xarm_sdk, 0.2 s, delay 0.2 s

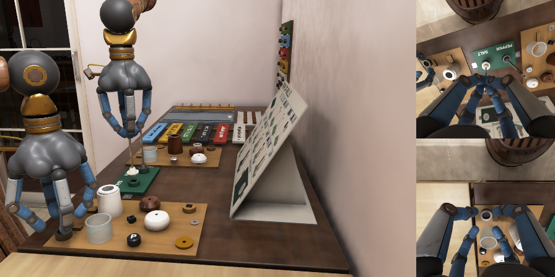R 499 -286 56, 1 0 -100, 70 71 1, 53, tips 0 -36 179, 36 -1 179, 0 37 179, -36 -1 179. L 563 -42 168, 0 0 -100, -50 86 0, 1, tips 0 10 179, 11 0 179, 0 -11 179, -10 0 179. Base. Camera 863 -802 390, -11 95 -30, 99 11 -1
right.set_servo_cartesian([499.0, -286.1, 56.3, 179.7, 0.1, 135.4])
right.set_gripper_position(231)
right.move_thumb(0.0, -36.2, 178.8)
right.move_index(36.0, -0.5, 179.4)
right.move_middle(0.1, 36.6, 179.1)
right.move_ring(-36.3, -0.5, 179.4)
left.set_servo_cartesian([563.0, -41.8, 167.7, -179.9, -0.1, -149.7])
left.set_gripper_position(5)
left.move_thumb(0.0, 10.2, 178.5)
left.move_index(10.7, 0.0, 179.2)
left.move_middle(-0.1, -10.5, 179.3)
left.move_ring(-10.4, 0.4, 178.9)
base.move(0.0, 0.0, 0.0)

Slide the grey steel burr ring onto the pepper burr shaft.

right.set_servo_cartesian([499.4, -284.3, 56.4, 179.7, 0.1, 135.4])
right.set_gripper_position(232)
right.move_thumb(0.0, -36.3, 178.8)
right.move_index(36.1, -0.5, 179.3)
right.move_middle(0.1, 36.2, 179.3)
right.move_ring(-36.4, -0.5, 179.4)
left.set_servo_cartesian([564.1, -40.6, 167.9, -179.9, -0.1, -149.7])
left.set_gripper_position(0)
left.move_thumb(0.0, 3.9, 175.0)
left.move_index(2.8, -0.7, 175.0)
left.move_middle(0.0, -0.1, 173.5)
left.move_ring(-0.6, 0.1, 173.7)
base.move(-0.1, 0.1, 0.0)
